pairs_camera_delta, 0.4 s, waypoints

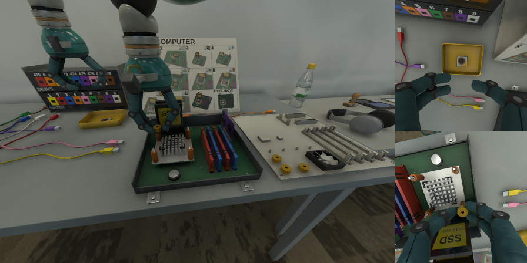R -97 -15 321, 0 83 55, -100 0 0, 17, tips 0 -18 146, 12 16 147, -12 17 147. L -337 -130 402, -3 79 61, 98 -10 17, 33, tips 0 26 130, 12 -24 131, -12 -25 131. Base. Head -8 33. Camera 236, 0 -84 -54

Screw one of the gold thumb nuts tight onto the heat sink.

R: position x=-1 y=-1 z=+1 rotation rx=+0.1 ry=-31.1 rz=-20.6 grip=-17 thumb thumb_x=+0 thumb_y=+4 thumb_z=+0 index index_x=+0 index_y=-5 index_z=+0 middle middle_x=+0 middle_y=-4 middle_z=+0 | L: position x=+0 y=+0 z=+0 rotation rx=-0.1 ry=-0.1 rz=+0.0 grip=-1 thumb thumb_x=+0 thumb_y=+0 thumb_z=+0 index index_x=+0 index_y=+0 index_z=+0 middle middle_x=+0 middle_y=+0 middle_z=+0 | base forward=+0 left=+0 turn_left=+0.0
